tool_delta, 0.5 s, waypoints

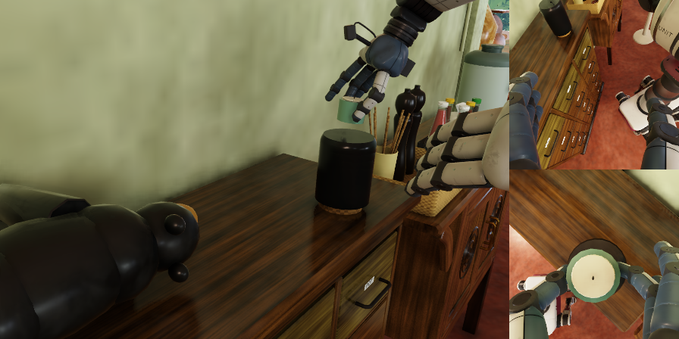R 197 216 927, -46 88 -8, -16 0 99, 46, tips 0 -33 145, 23 78 145, 0 30 146, -23 80 144. L 225 160 384, 17 63 76, 89 23 -39, 126, tips 0 76 145, 23 -74 147, 0 -74 147, -23 -74 147. Camera 420, 1 35 94, 100 -4 0

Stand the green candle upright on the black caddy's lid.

R492501510500500500485t500533488i500500500m500451473r500500500 L500500500
